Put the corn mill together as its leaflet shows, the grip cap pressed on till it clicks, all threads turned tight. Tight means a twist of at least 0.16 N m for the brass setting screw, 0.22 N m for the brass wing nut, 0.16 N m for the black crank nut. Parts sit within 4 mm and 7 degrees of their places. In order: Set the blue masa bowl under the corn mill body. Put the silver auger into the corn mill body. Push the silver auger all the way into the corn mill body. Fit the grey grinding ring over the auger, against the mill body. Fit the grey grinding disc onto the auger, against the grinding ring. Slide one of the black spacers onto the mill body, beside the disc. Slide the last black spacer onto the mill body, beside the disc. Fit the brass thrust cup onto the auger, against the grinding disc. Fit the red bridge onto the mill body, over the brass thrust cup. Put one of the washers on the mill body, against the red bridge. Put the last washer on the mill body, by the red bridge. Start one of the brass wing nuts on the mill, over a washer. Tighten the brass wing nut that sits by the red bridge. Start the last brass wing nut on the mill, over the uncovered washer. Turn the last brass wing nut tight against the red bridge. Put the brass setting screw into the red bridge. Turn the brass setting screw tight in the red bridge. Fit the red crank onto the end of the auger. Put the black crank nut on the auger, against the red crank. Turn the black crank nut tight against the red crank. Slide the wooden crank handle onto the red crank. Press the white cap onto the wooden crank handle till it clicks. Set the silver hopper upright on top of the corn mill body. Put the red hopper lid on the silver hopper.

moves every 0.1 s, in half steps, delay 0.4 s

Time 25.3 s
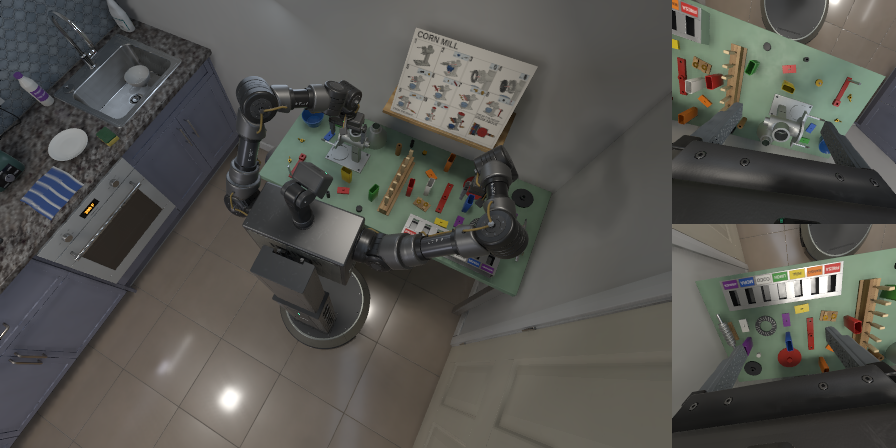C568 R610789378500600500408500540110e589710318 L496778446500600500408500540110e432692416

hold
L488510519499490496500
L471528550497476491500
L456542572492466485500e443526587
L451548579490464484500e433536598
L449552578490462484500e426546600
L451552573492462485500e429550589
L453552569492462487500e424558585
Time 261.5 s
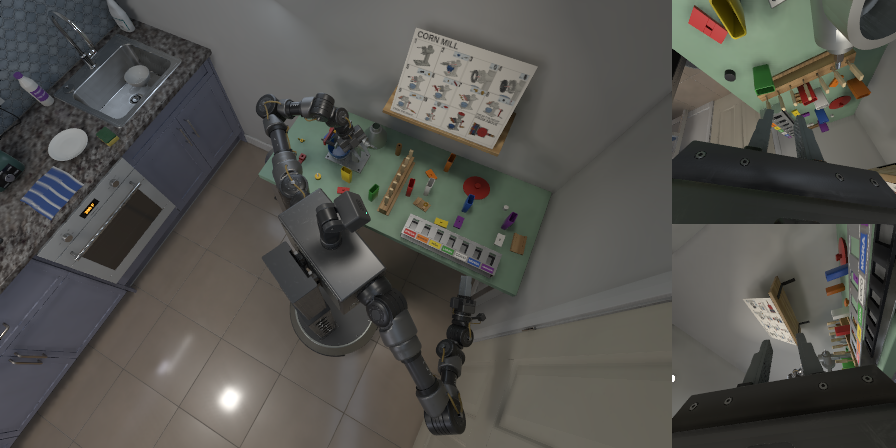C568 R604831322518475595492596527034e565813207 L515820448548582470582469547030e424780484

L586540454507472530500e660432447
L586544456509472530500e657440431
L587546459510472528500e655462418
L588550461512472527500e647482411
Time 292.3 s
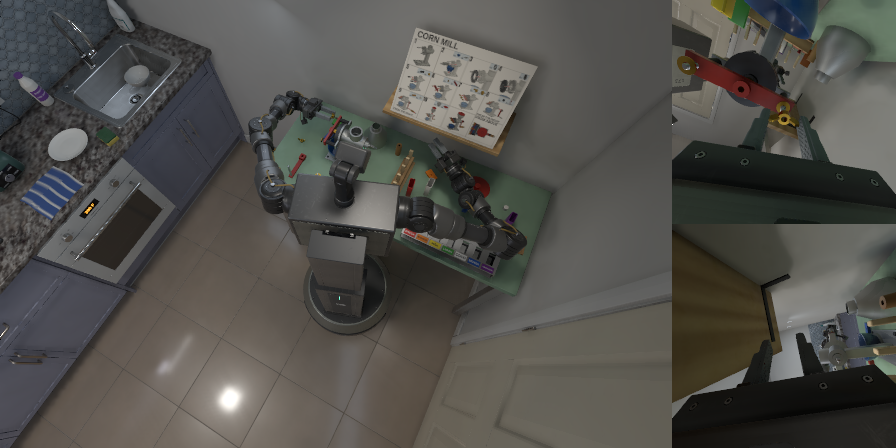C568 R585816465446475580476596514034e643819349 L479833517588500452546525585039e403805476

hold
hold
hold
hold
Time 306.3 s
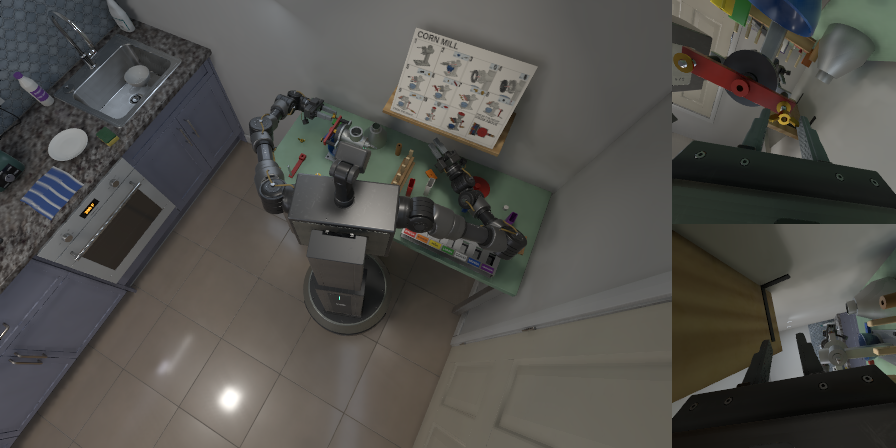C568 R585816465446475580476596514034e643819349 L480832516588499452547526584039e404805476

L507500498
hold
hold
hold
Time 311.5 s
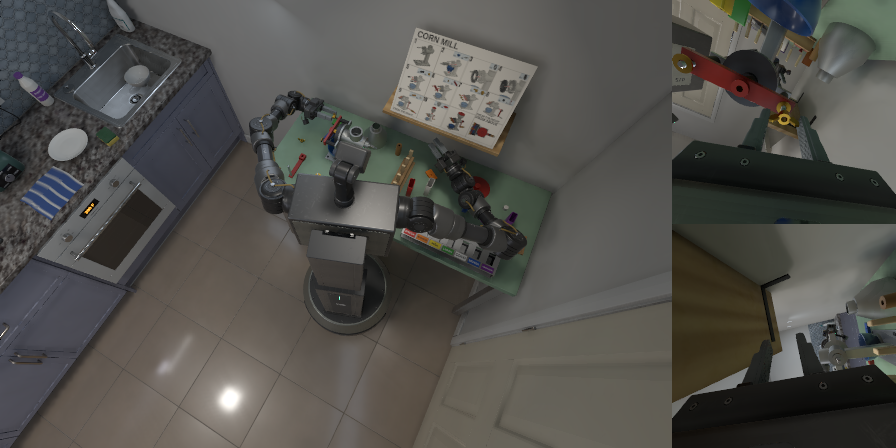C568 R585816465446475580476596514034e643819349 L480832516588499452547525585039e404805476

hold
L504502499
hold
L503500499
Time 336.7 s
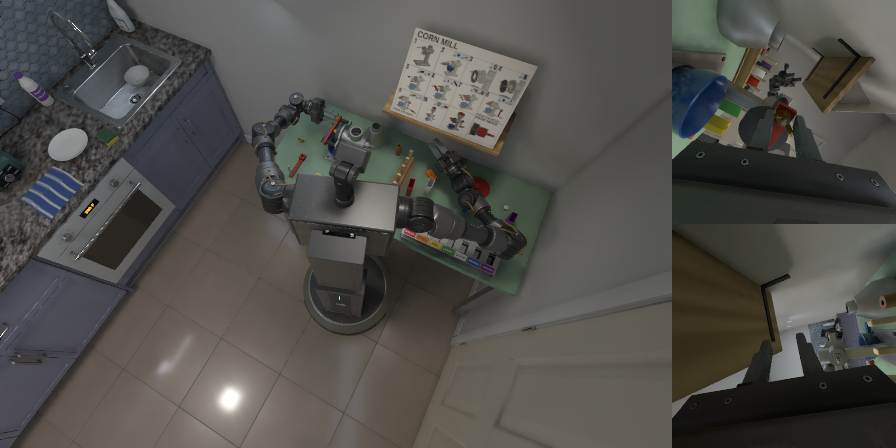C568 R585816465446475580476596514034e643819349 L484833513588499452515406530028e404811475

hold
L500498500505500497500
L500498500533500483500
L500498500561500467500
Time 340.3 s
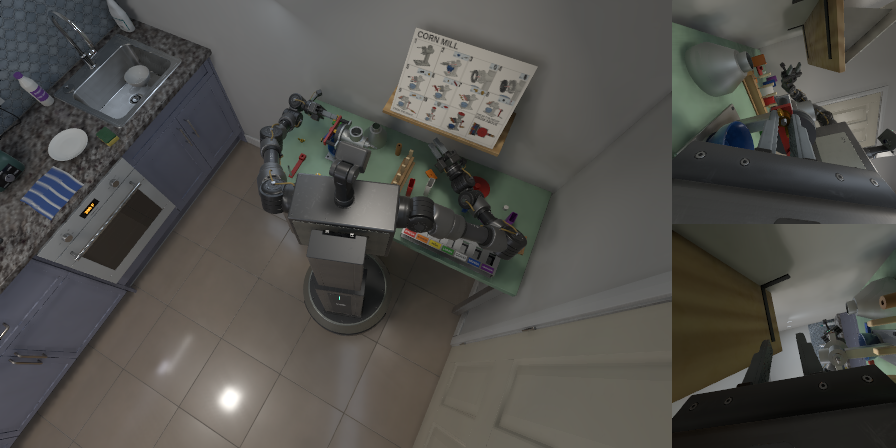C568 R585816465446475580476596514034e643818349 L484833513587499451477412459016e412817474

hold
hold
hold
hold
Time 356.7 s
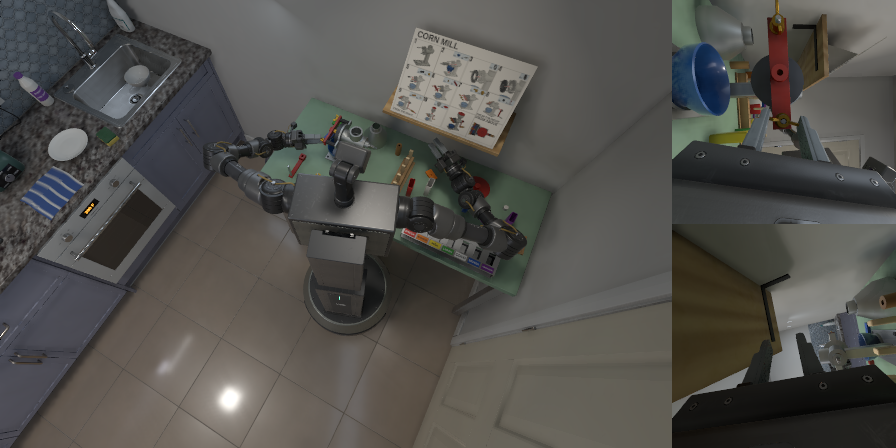C568 R585816465446475580476596514034e643819349 L466833485599489492488403477039e358805447

hold
L500500500500504500500
L501500498501516503500
L501500498504530508500
L501500496505538510500
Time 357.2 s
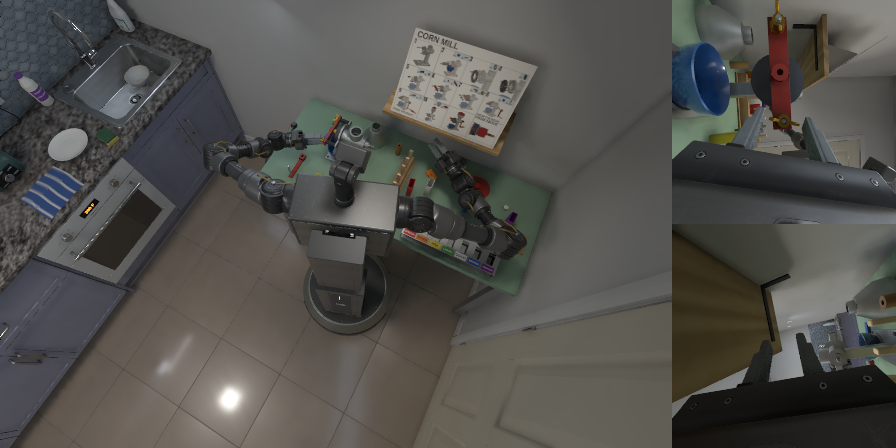C568 R585816465446475580476596514034e643819349 L467833485599489492488403477054e358805447

L503500497505540510500
L504500495505538510500
L501500496501536511500
L501500496475524519500
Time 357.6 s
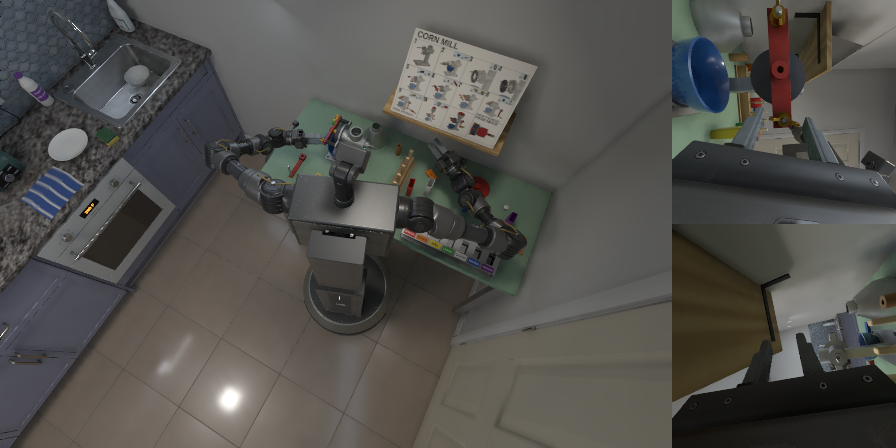C568 R585816465446475580476596514034e643819349 L467833485598491481487403478054e360804450

L501500498446512531500
L501500498431502537500
L498500499431500537500
L498500499447500529500
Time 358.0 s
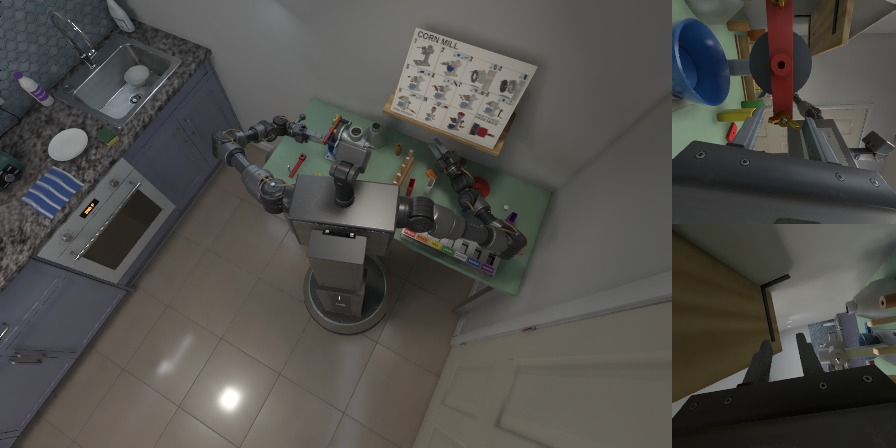C568 R585816465446475580476596514034e643819349 L467833484590499456488403478054e368799459

L500500500465500518500
L500500500484500510500
L500500500
hold
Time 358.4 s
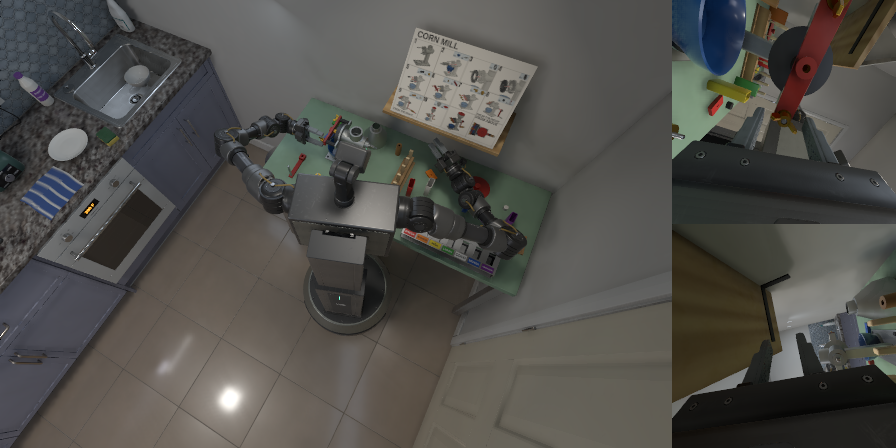C568 R585816465446475580476596514034e643819349 L467833484588500452511403520054e370801460

L500500500500500500460
L500500500500500500460
L500500500500500500460
L500500500501500498460
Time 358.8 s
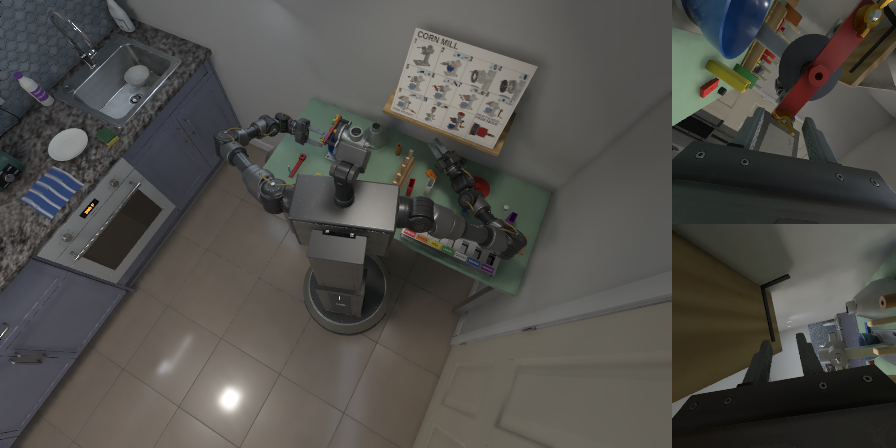C568 R585816465446475580476596514034e643819349 L467833484588500452520409535054e369801459

L500500500501500498463
hold
hold
hold
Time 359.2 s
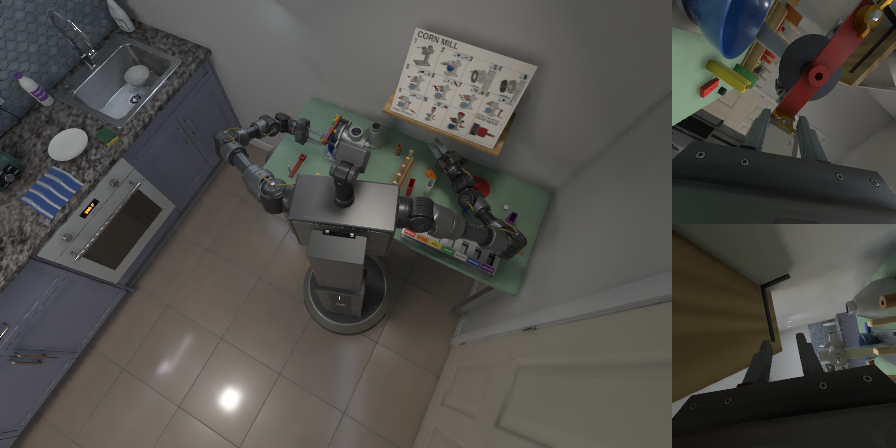C568 R585816465446475580476596514034e643819349 L467833484588500452520409535030e369801459

hold
L501500498
L503500499507500498500
L503500499540500479500
L503500499579500458500e504482508
L503500499601500447500
L503500499606500444500
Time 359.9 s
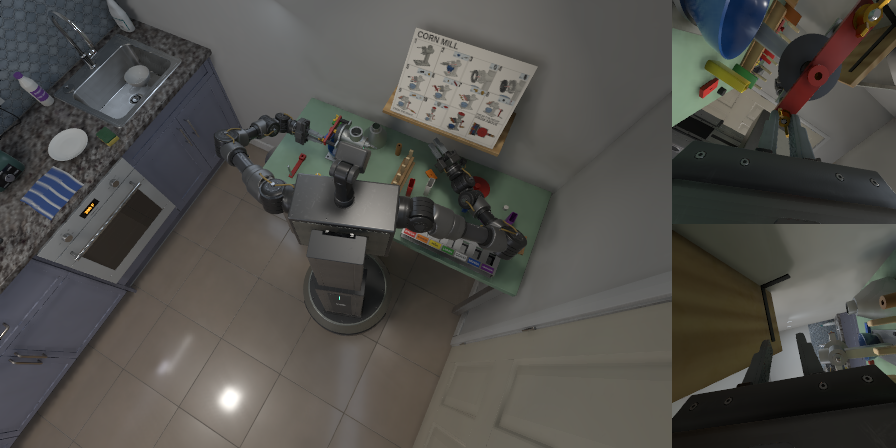C568 R585816465446475580476596514034e643819349 L467833484588500452519408535015e369802459

L503500499606500444500
L503500499607500442500
L503500499606500444500
L503500499599500448500
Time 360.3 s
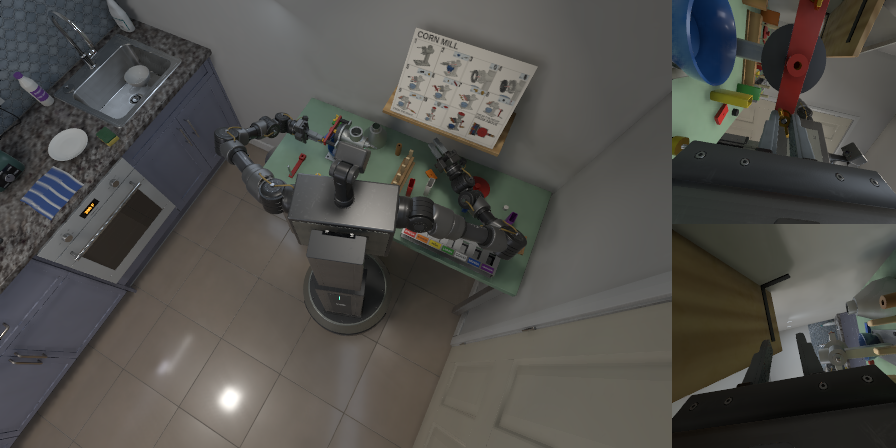C568 R585816465446475580476596514034e643819349 L467833484588500452500400501015e370799461

L503500499564500464500
L503500499528500486500
L503500499505500497500
hold
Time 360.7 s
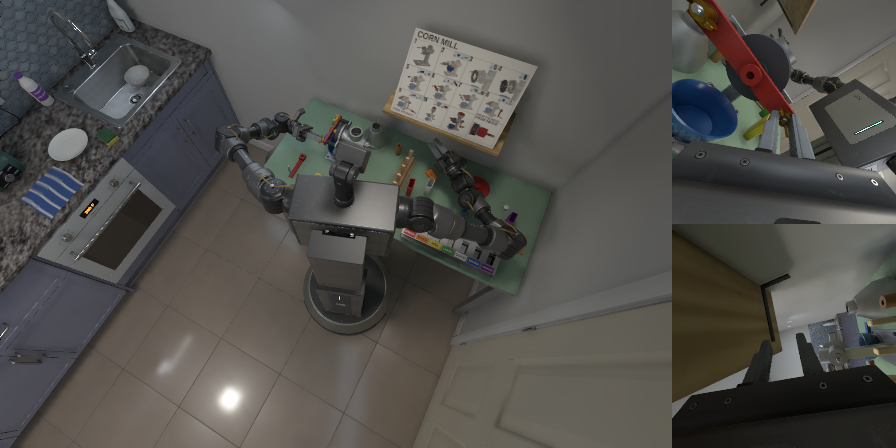C568 R585816465446475580476596514034e643819349 L467833484588500452461440430015e372796462

hold
L503500499500500500539
hold
hold
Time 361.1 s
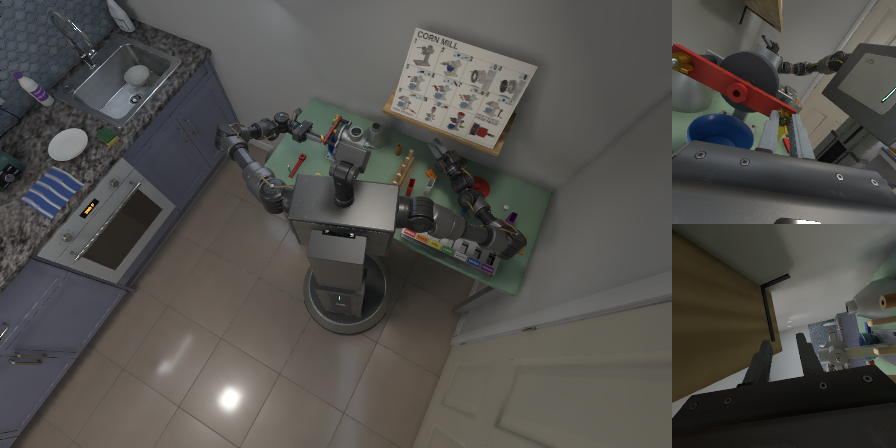C568 R585816465446475580476596514034e643819349 L467833484588500452454469417015e372795463

hold
hold
hold
hold
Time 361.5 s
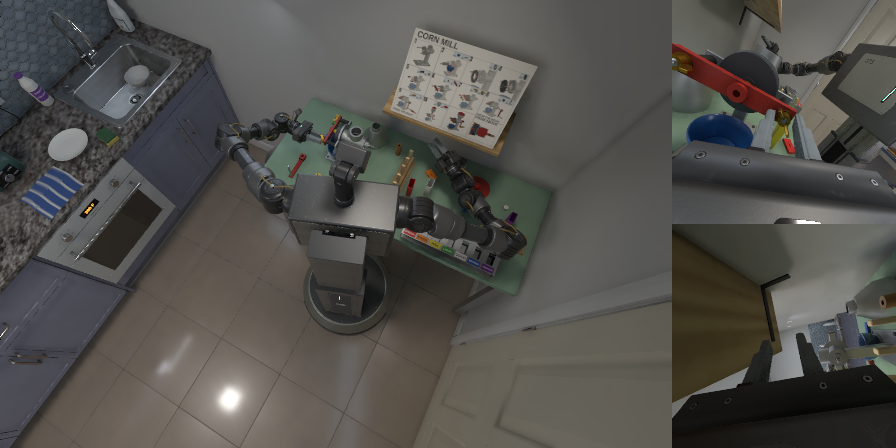C568 R585816465446475580476596514034e643819349 L467833484588500452454469417033e372795463

hold
L499496510
L498492531
L498500533
L497518516
L498534499
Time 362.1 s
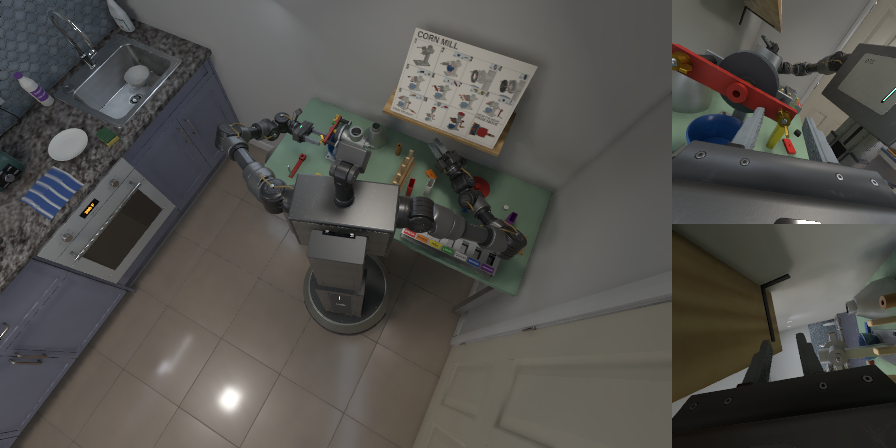C568 R585816465446475580476596514034e643819349 L468833484588500452454469417054e372795463

L500538500
L504532508
L509522518
L513510523
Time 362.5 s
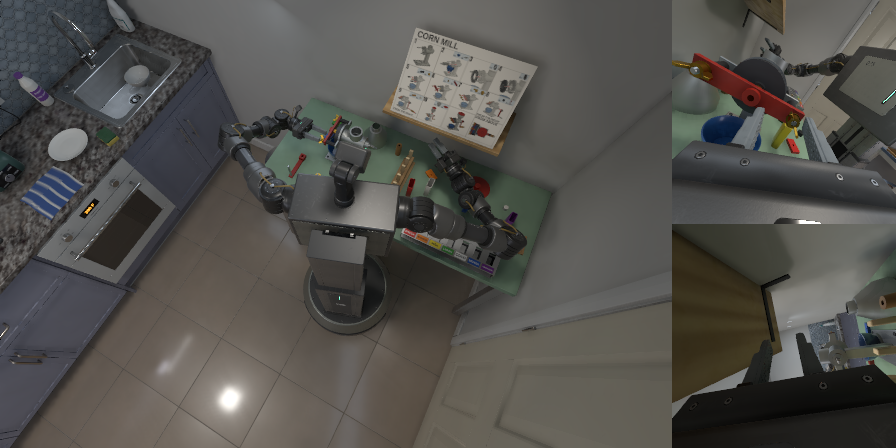C568 R585816465446475580476596514034e643819349 L467834488588500452454469417054e375798464

L516498528
L516484528
L512472523
L506464513
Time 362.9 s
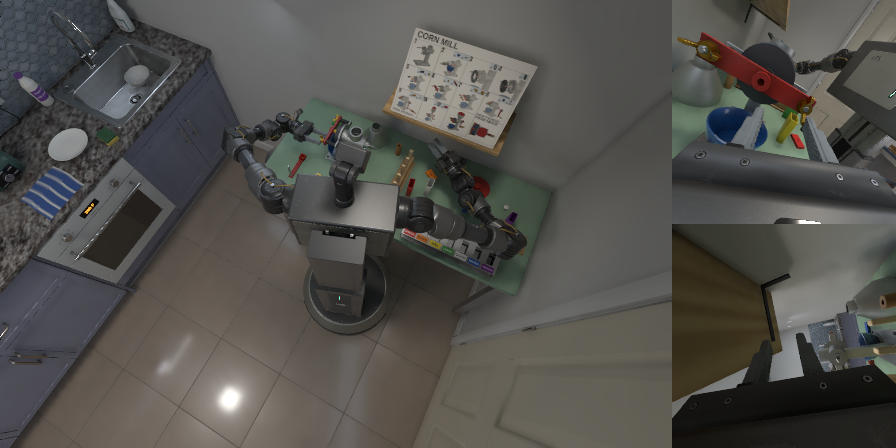C568 R585816465446475580476596514034e643818349 L468840489587500452454469417055e377802465

L501460503
L497464491
L491474482
L487488477
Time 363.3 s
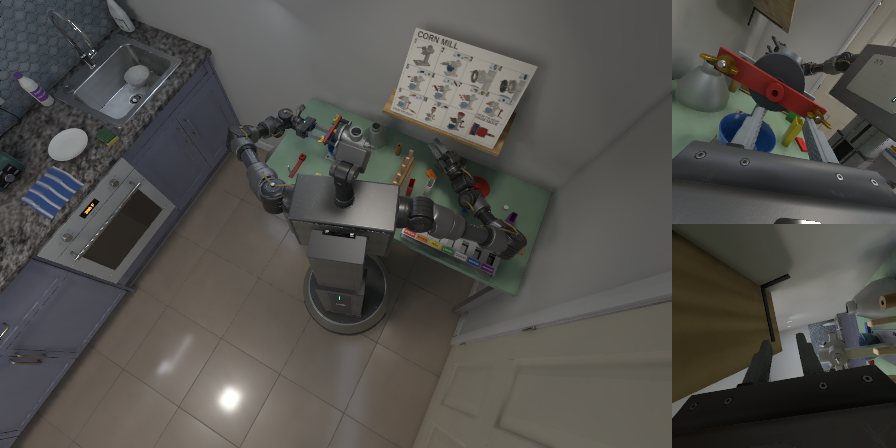C568 R585816465446475580476596514034e643819349 L470838494587500451454469417054e381803467

L486500472
L484514472
L487526475
L490536484
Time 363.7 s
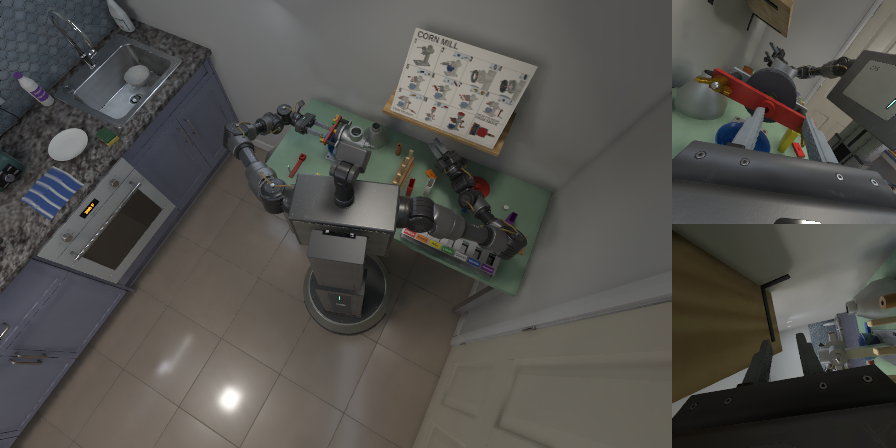C568 R585816465446475580476596514034e643819349 L470831494588500452454469416053e378799466

L497542495
L504536508
L510526516
L513514523
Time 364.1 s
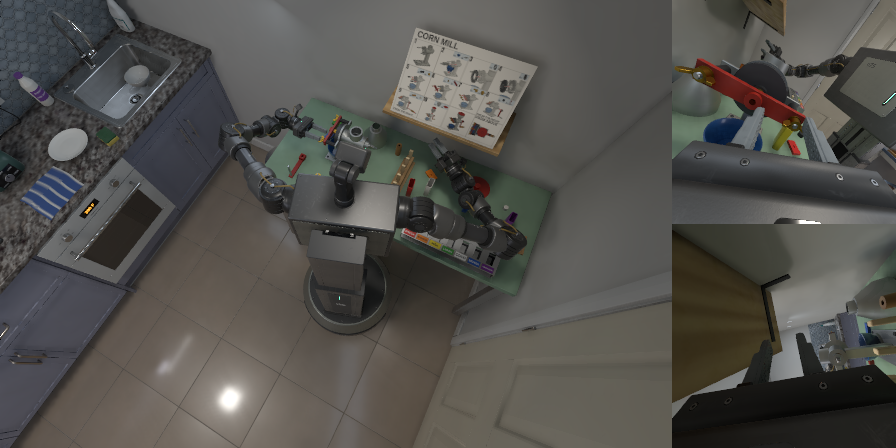C568 R585816465446475580476596514034e643818349 L468833489588500452454470416054e375798464

L514500528
L516488528
L513474525
L510466516
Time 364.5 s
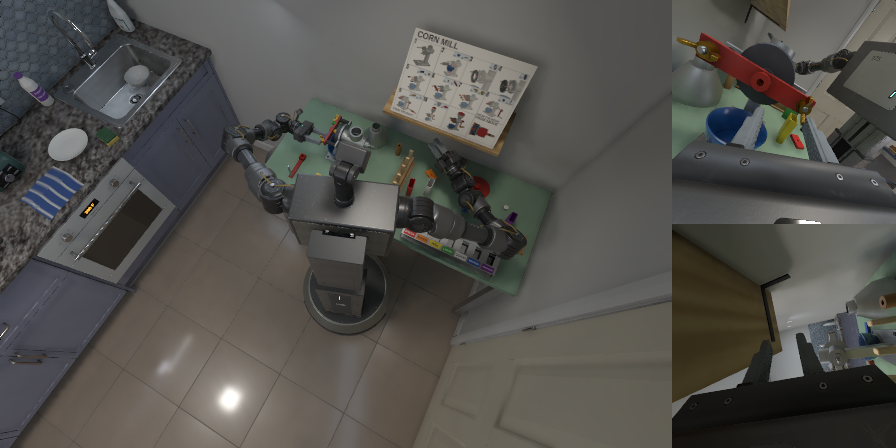C568 R585816465446475580476596514034e643819349 L468840489588500452454469417055e377802465

L503460505
L498464493
L490470484
L490482484
